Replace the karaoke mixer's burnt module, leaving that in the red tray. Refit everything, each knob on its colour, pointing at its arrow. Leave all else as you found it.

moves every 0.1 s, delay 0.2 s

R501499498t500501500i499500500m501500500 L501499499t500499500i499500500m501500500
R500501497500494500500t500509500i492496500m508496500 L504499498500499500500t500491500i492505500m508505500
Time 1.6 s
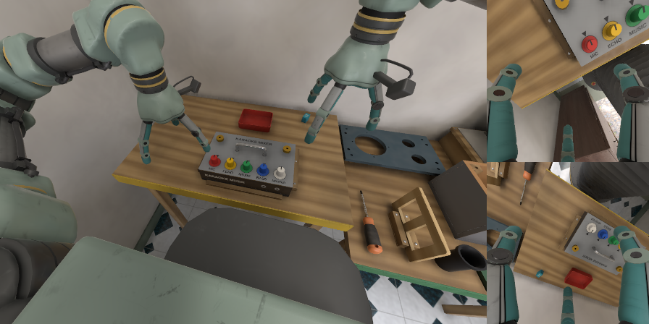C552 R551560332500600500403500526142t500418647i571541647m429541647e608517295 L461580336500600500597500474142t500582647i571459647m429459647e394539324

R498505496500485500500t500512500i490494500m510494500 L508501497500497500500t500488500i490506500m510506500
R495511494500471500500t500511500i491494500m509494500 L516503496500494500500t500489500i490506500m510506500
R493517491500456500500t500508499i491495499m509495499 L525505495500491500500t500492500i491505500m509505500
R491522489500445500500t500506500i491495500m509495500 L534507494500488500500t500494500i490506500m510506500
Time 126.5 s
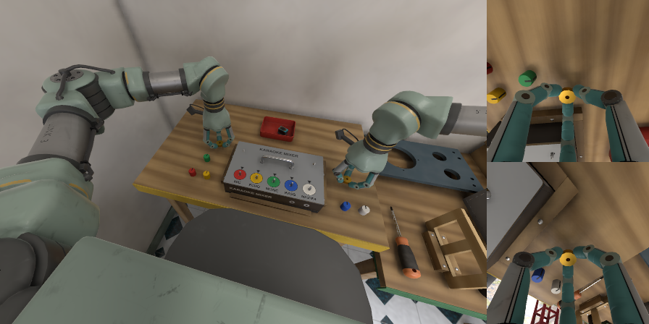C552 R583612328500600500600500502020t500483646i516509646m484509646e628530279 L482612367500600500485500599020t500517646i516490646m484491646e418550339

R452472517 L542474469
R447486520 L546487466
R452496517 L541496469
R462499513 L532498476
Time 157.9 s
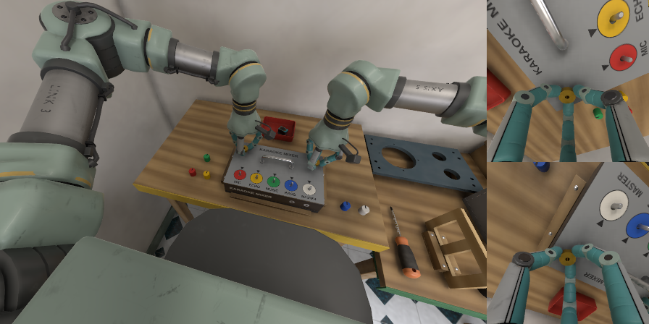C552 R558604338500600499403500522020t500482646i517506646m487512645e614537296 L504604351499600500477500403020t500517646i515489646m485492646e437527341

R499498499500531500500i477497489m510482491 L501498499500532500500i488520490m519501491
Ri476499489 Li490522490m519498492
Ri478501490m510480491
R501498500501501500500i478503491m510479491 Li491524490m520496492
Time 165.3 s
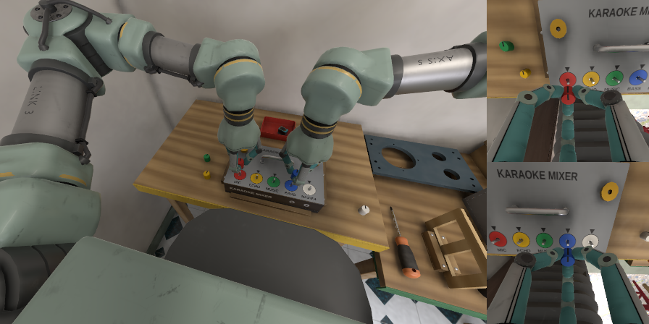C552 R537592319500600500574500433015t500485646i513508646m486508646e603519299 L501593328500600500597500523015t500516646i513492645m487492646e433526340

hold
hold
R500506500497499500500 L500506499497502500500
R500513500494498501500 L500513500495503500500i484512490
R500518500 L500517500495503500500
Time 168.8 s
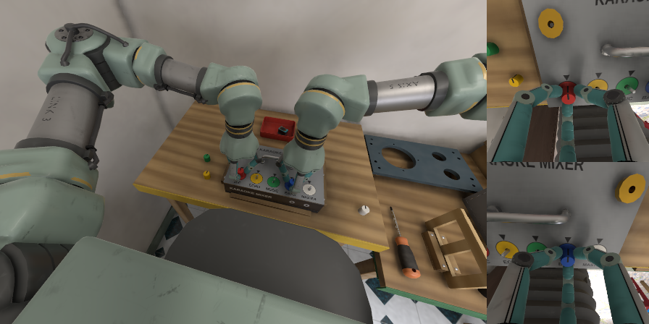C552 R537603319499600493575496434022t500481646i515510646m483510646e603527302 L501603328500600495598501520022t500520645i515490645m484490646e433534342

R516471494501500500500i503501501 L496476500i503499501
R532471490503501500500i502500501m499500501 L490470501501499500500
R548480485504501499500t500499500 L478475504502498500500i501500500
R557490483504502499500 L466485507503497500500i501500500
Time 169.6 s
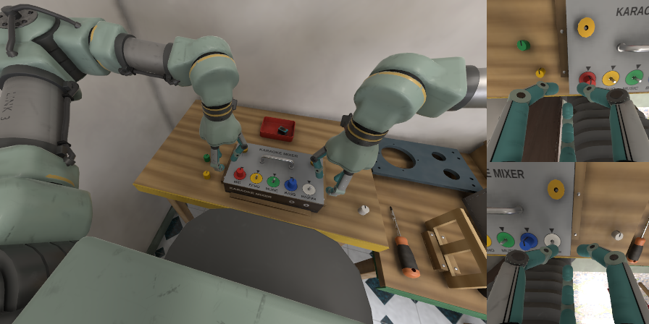C552 R560593313499600499573500432034t500475646i521512647m478512647e620520285 L489593332501600499597500523033t500524646i521487646m479487647e421527337

R557508484500501500500e532510451 L471519507
R550517486500502500500 L479523505
R536527490 L488527502
R523534493 L493528501
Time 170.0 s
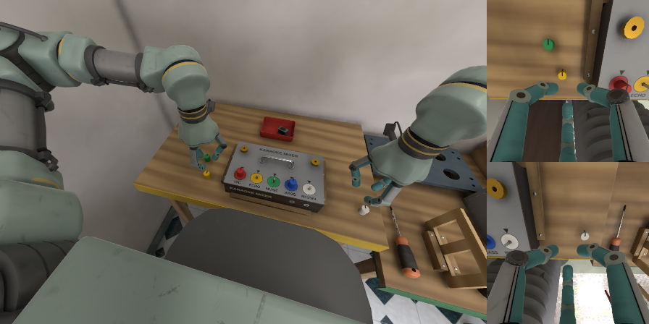C552 R581594308499600500572501431034t500475646i521512647m478512647e635523266 L476598335500600500596500527033t500524646i521487646m479487647e407531331

R511535496 L496526500
R504531499 L498521500
R500520499 L499512499
hold
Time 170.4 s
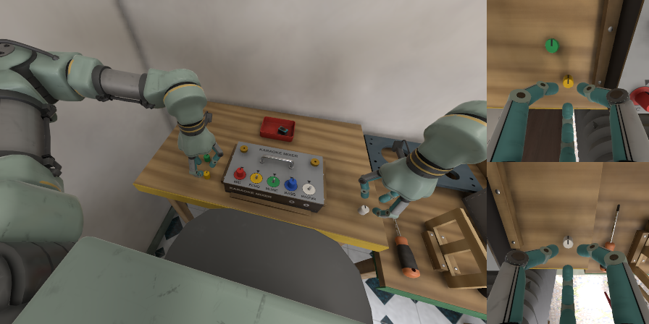C552 R589605306499600500572501430034t500475646i521512647m478512647e640530259 L473607336500600500596500527033t500524646i521487646m479487647e404536331

hold
hold
hold
hold
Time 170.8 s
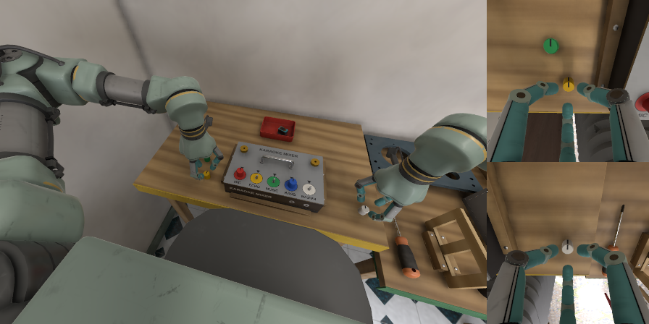C552 R590610306500600500572500430034t500475646i521512647m478512647e640533260 L473610336500600500596500527033t500524646i521487646m479487647e404538331

hold
hold
R499498500
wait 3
R500507499 L500507500e503503502
R500515499t500503501i496498500m504498500 L501515500t500496500i497502500m503503500e502506503
R500521499t500504501i495497500m505497500 L500521500m504503500
R500521500t500504500m505497500 L500520499t500495500i496503500m504503500
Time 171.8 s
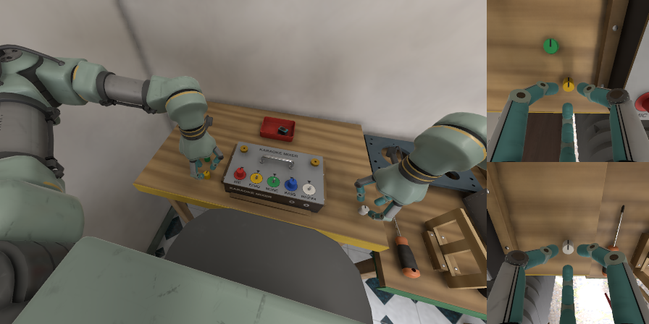C552 R589610306500600500572500430034t500475646i521512647m478512647e640533260 L473610336500600500596500527033t500524646i521487646m479487647e404538331

R499514499t500506500i495497500m505497500 L499514499t500495500i496502500m505502500
Rt500506500i495497500m505497500 L500506499t500496500i496502500m505502500
Rt500505500i495497500m505497500 Lt500495500i496502500m505503500
Rt500503499i496498498m504498498 Lt500495500i496503500m501501500
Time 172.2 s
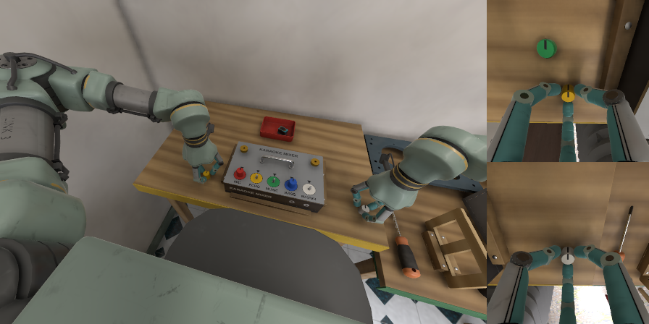C552 R589617306500600500571500430023t500480647i516509647m483509647e640537262 L473617336500600500596500527023t500519646i517490646m483490647e405542332

Rt500509495i488493493m512493493 Lt500495498i493504497m507505496
R500498500t500515492i482489488m519489488 L500498499t500490494i486509491m515509491
R500490500t500516491i480488487m521488487 L500490499t500485491i480512486m521512486
R500479499t500515492m520489487 L500479499i481511488
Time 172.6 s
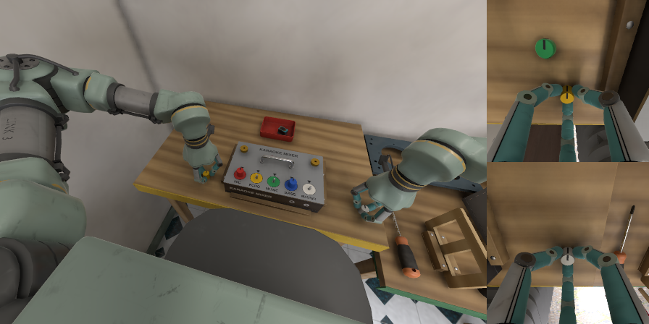C552 R589618306500600500572500430017t500483647i514508647m486508647e640537262 L474618336500600500596500527018t500516647i515491647m485491647e405542333

R499463499 L500463499i482510489m519510488
R497451500 L502452498
R489446502m519488488e491468502 L510447496
R478449504 L521450493
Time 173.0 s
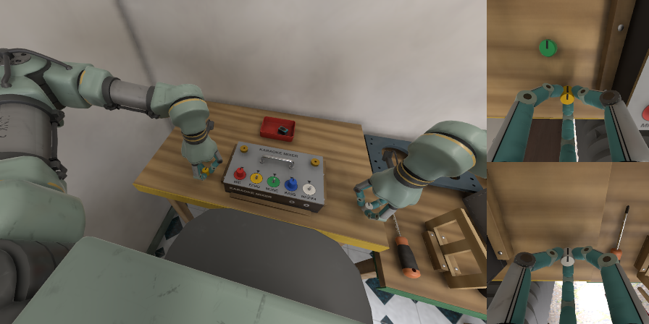C552 R589612306500600500571500430015t500484646i513508646m487508646e640534260 L474612336500600500596500527015t500515646i514492646m487493646e405539332

R463462508499499500500 L536463490
R452477512 L547477487500499500500
R445490514 L554489485
R442496514500499500500 L557495484
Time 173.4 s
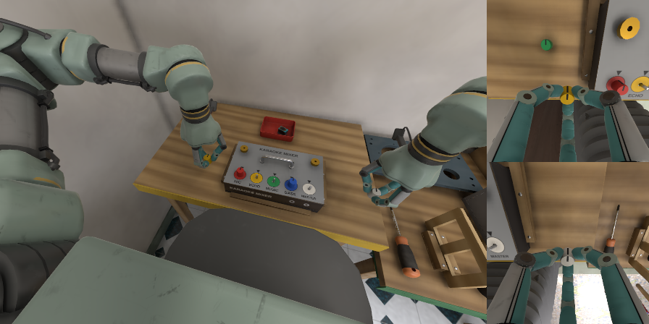C552 R583595308500600501572500430015t500484646i513508646m487508646e636523263 L480595334500600500596500527015t500515646i514492646m487493646e410529333

R442498513 L557498483
R444498512 L554499483
R454499510 L545499486
R465499507 L534499490
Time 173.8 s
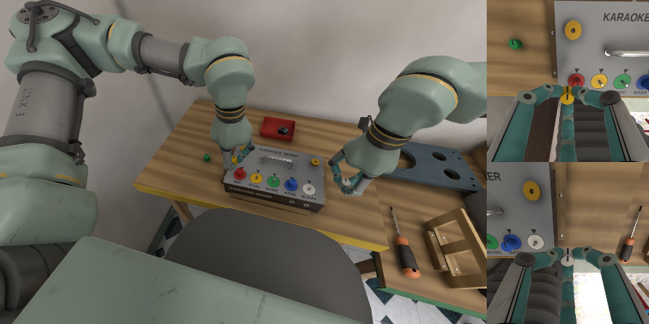C552 R563592312500600500573499431015t500484646i513508646m487508646e624520280 L499593329499600500596501528015t500515646i514492646m487493646e431526340

R480499504 L519499494
hold
L501499498
hold
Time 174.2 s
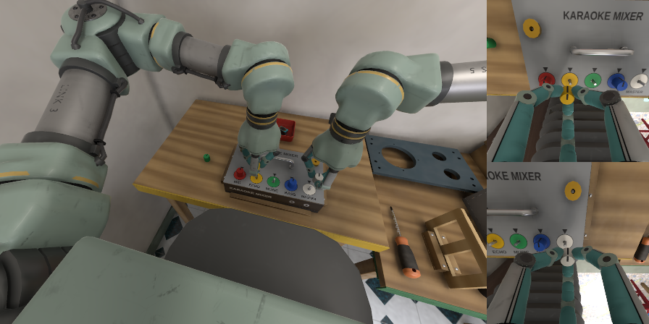C552 R550592316500600500573500431015t500484646i513508646m487508646e614519291 L513593325499600500596501528015t500515646i514492646m487493646e445526342

hold
hold
R499499499
Li481509489m519509489
L498499500
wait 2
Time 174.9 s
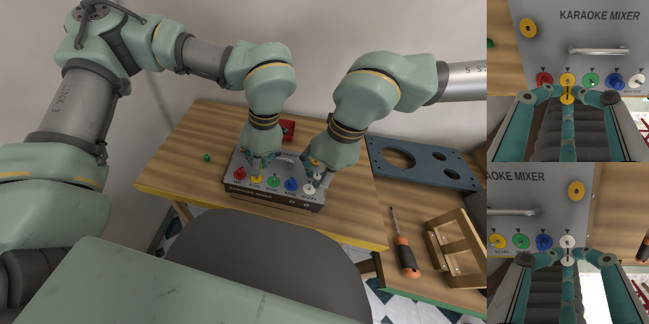C552 R549592316500600500573500431015t500484646i513508646m487508646e613519291 L513593325500600500596500528015t500515646i514492646m487493646e446527342

hold
hold
R500506499497498501500 L501506498498498500500
R500513499495497502500 L501513498496496501500
R500518499495497502500 L501517498
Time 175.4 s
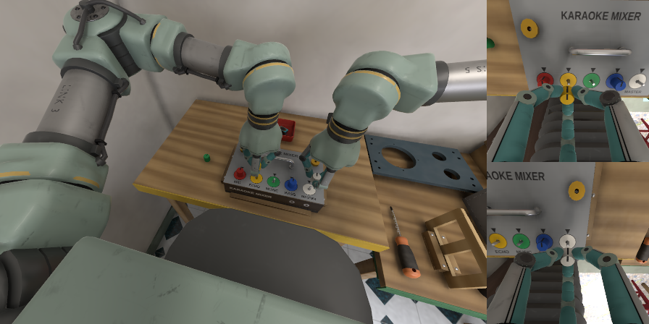C552 R549592316500600500573500431015t500484646i513508646m487508646e613519291 L513593325500600500596500528015t500515645i514492646m487492646e445527342

R500516500497499501500 L501515499497498501500
R500513499 L500512499499500500500
R499511498 L500511499
R499507498 L499507499
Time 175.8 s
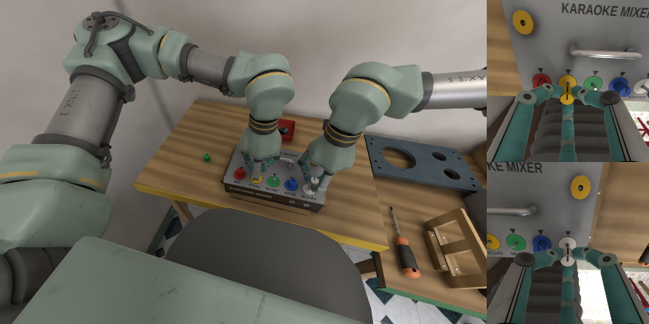C552 R549598316498600495575498433015t500484646i513508646m487508646e614523292 L513598325499600496595502531015t500515645i514492646m487492646e446531343

hold
hold
Ri482488488
hold
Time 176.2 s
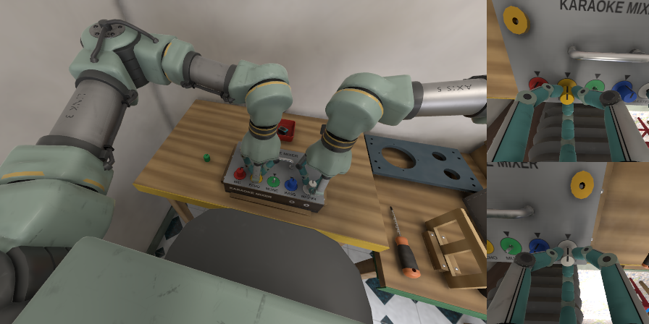C552 R549601316498600494574498433015t500484646i513508646m487508646e614526293 L513601325499600496595502531015t500515645i514492646m487492646e446533344

R499500499t500517491i479486486m521486485 L499500499t500484491i478512486m522510486
R500505499t500519489i477485484m524485483 L499505499t500482490i476513484m524511485
R500511499t500520489i476485483m524485482 L499512499i475513483m525512484
R500516499 L500517499t500482490
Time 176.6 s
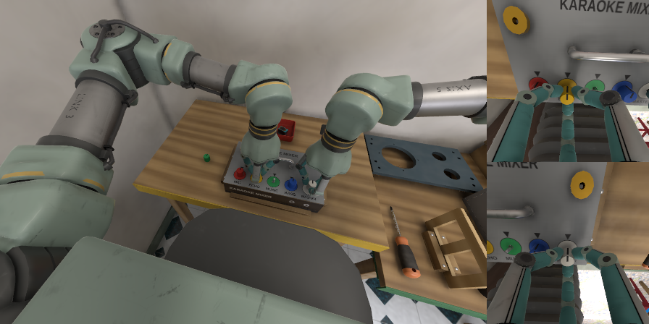C552 R549601316498600494574498433015t500484646i513508646m487508646e614526294 L513601325499600496595502531015t500514645i514492646m487492646e446533344

R499516500 L500517499
R499515499 L499515499
L499513500i476514484m524514483
R500508500 L498508500
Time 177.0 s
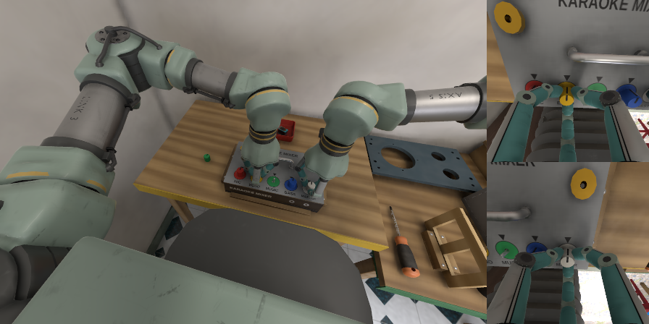C552 R550604317498600495574498433014t500485645i512508645m488508645e614528295 L514604326499600496595502531014t500513645i514491645m487492645e447535345

R500504500 L498503500
R500500500i476485484m523485485 L498499500
R500497499 L498496499
R499496499 L499496499
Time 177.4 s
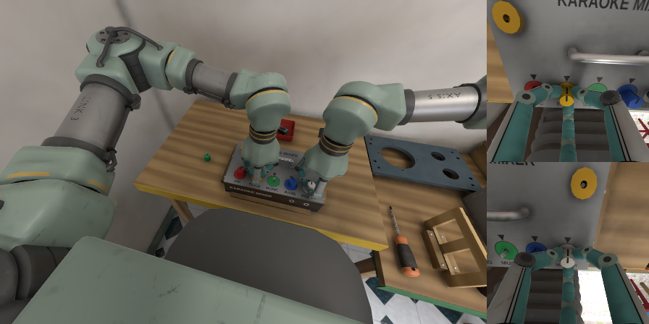C552 R550604317498600495574498433014t500485645i512508645m488508644e614528295 L514604326499600496595502531014t500513645i514491645m487494645e447536345

Rm525485483
hold
hold
Rt500510495i487492493m513492493 L499496499t500491495i487508493m513507493
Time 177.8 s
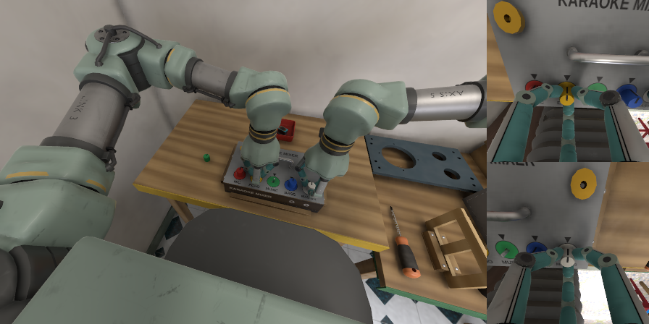C552 R549604316498600494574498433014t500484646i512508646m487508645e614527294 L513604325499600495595503531014t500514645i514491645m487494645e447535344

R499497499t500501500i499500500m500500501 Lt500499500i499500500m500501500
Rt500499500i501501500m499501500 L499496500t500501500i501499500m499499500
Rt500497499i502501499m498501499 Lt500502500i502499500m498499500
R500498499t500497499i502501499m498501499 Lt500503499i503498499m498498499
R500497499t500494500i506503500m495503500 L499497499t500506500i505497500m495497500
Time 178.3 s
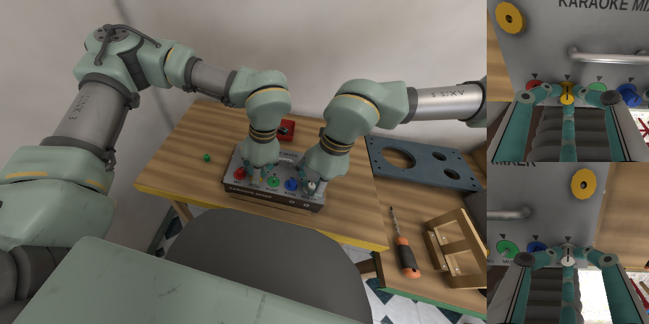C552 R549603316498600494574498433018t500483647i514510647m486509647e614527294 L513603325499600496595502531018t500516646i516490646m485493646e447535344

R500493499i507503501m494503501 L499489499t500507501m494496500
R499487499t500496501i505502501e498490498 L497479500i503499501m496497501
R499478499 L487471507501500500500
R499470499i501500500 L474471515502501500500i501500501
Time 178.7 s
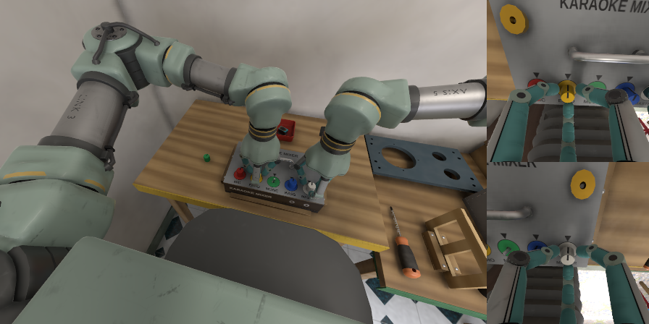C552 R549603316498600494574498433029t500477646i519512646m481511646e614527294 L513602325499600496595502531029t500522646i520488645m481490646e446534344

R499463499 L460480525502501499500m500499500
R500459499t500496500i504501500m496502500 L452490531502501499500
R508462497t500487500i511506500m489506500 L447497534502501499500
R517468495501501499500t500487500i511506500m489506500 L447499535502502500500
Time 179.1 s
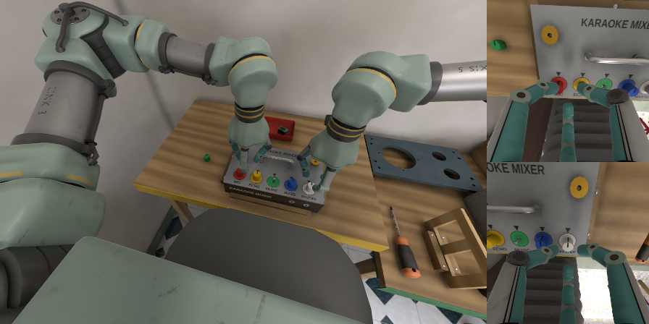C552 R549592316498600495574498433033t500475647i521513647m479513647e613520292 L504593331500600498595501530033t500524647i522487647m479488647e437527342

R529480491 L448500534502502500500
R537490489502501499500t500497500 L449501533
R541497488502502499500 L454509530501501501500
R542499489503502499500 L460518526500501501500e472509488
